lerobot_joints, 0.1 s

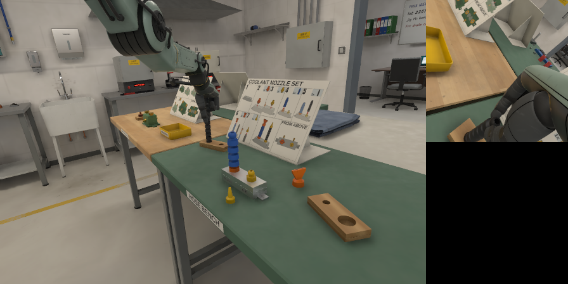R joints -35 42 41 -5 -44 7, 704 445 968, 3 1 -100, 87 50 3, 4, tips 19 39 149, 21 71 151, 8 53 85, -13 49 75. Torso joints 833. Camera 92 -330 1200, 60 73 -33, 75 -65 -8
{"j1.pos": -34.9, "j2.pos": 42.1, "j3.pos": 41.0, "j4.pos": -4.7, "j5.pos": -44.4, "j6.pos": 7.0, "grip.pos": 3, "thumb_x.pos": 19.2, "thumb_y.pos": 38.9, "thumb_z.pos": 148.9, "index_x.pos": 21.3, "index_y.pos": 71.3, "index_z.pos": 150.8, "middle_x.pos": 7.9, "middle_y.pos": 52.7, "middle_z.pos": 85.5, "ring_x.pos": -13.3, "ring_y.pos": 48.6, "ring_z.pos": 75.4, "t1.pos": 833.0}

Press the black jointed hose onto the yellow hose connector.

{"j1.pos": -34.9, "j2.pos": 41.3, "j3.pos": 45.7, "j4.pos": -4.4, "j5.pos": -48.3, "j6.pos": 6.6, "grip.pos": 0, "thumb_x.pos": 21.2, "thumb_y.pos": 53.9, "thumb_z.pos": 145.9, "index_x.pos": 23.3, "index_y.pos": 57.3, "index_z.pos": 146.8, "middle_x.pos": 7.9, "middle_y.pos": 52.8, "middle_z.pos": 82.4, "ring_x.pos": -13.3, "ring_y.pos": 49.6, "ring_z.pos": 72.4, "t1.pos": 833.0}
